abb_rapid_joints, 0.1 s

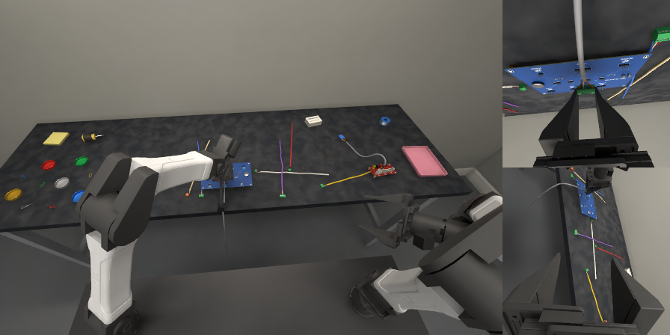R joints -62 -10 134 85 33 10, 235 -316 1015, 62 62 -48, 73 -23 65, 75. L joints 35 33 96 17 113 28, 491 58 850, 64 3 -77, -1 100 2, 24. Head -5 52. Camera 29 -6 1499, 61 -5 -79, -9 -100 0
T_ROB_R: MoveAbsJ [-62.1,-10.3,133.6,85.1,32.9,9.6], vmax, fine, tool0;
T_ROB_R: g_MoveTo 75.0;
T_ROB_L: MoveAbsJ [34.7,33.2,96.5,16.6,112.7,28.0], vmax, fine, tool0;
T_ROB_L: g_MoveTo 24.2;
Set_head [-4.9,52.2];

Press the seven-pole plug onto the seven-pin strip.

T_ROB_L: MoveAbsJ [34.7,33.3,96.9,16.0,112.7,28.0], vmax, fine, tool0;
T_ROB_L: g_MoveTo 14.2;
